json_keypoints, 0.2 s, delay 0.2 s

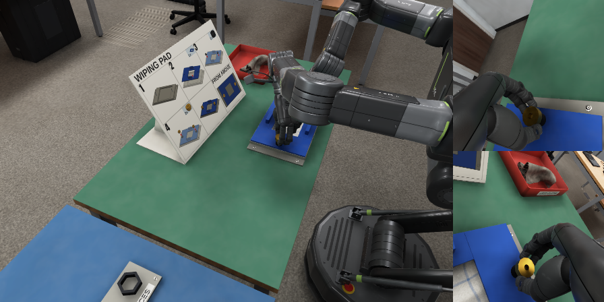R 455 -102 52, 0 0 -100, 60 -80 0, 21, tips 15 28 124, 24 65 125, 6 64 125, -10 43 56, -22 41 51. L 457 101 51, 0 -1 -100, 60 -80 1, 21, tips 16 -29 124, 24 -66 125, 7 -64 125, -10 -43 56, -22 -41 51. Base. Camera 316 836 720, 28 -65 -71, -91 -41 0
{"right": {"points": [454.2, -102.0, 172.2, 442.5, -85.3, 52.2, 467.0, -118.1, 52.2], "thumb": [14.7, 28.3, 124.4], "index": [24.2, 64.7, 125.4], "middle": [5.7, 63.6, 125.2], "ring": [-10.3, 42.7, 55.8], "little": [-21.8, 41.3, 51.2]}, "left": {"points": [457.1, 101.9, 171.0, 468.8, 84.3, 51.2, 444.3, 117.0, 50.9], "thumb": [16.2, -28.9, 124.4], "index": [24.0, -65.8, 125.2], "middle": [6.6, -63.8, 124.8], "ring": [-9.9, -42.6, 55.8], "little": [-21.6, -41.4, 50.6]}, "base": [0.0, 0.0, 0.000]}

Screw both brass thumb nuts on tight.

{"right": {"points": [456.2, -101.5, 171.8, 437.9, -89.2, 51.7, 475.5, -113.7, 51.8], "thumb": [14.6, 25.7, 124.7], "index": [24.2, 67.0, 125.4], "middle": [5.5, 66.2, 125.3], "ring": [-10.5, 42.5, 55.6], "little": [-21.4, 41.3, 51.4]}, "left": {"points": [455.7, 101.5, 170.9, 475.1, 89.1, 51.1, 437.6, 113.4, 50.8], "thumb": [16.1, -27.6, 124.5], "index": [24.1, -67.5, 125.2], "middle": [6.6, -65.1, 124.9], "ring": [-10.3, -42.2, 56.3], "little": [-21.0, -40.6, 51.2]}, "base": [0.1, 0.0, 0.000]}
